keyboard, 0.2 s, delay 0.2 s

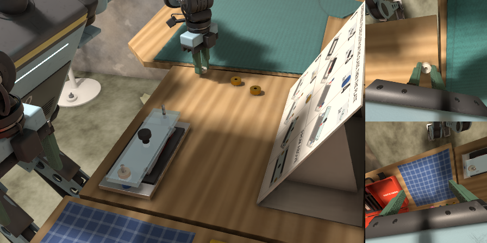R -276 443 448, 0 100 0, 43 0 90, 110. L 0 611 1068, 0 100 0, 65 0 76, 24. Camera 635, -6 60 80, 100 9 0

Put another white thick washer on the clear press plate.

L> a10 r20 s23 e4 x4
